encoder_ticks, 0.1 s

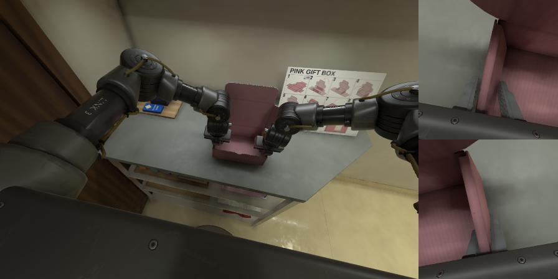R joints 88 18 -121 96 -55 -23 -14, 555 -156 21, 30 -1 -95, 0 -100 1, 9. L joints 87 4 -117 89 -63 -21 -5, 555 62 36, 32 3 -95, 0 -100 -3, 34. Torso joints 825. Base. Head 11 54. Camera 120 14 651, 57 12 -81, 20 -98 0
3045,2250,672,3143,1421,1790,1893,9,3039,2097,719,3065,1334,1804,1987,34,825,0,0,2048,2178,2666

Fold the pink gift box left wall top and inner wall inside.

3039,2246,668,3139,1423,1781,1893,0,3033,2117,718,3069,1356,1800,1968,7,824,0,0,2048,2177,2666
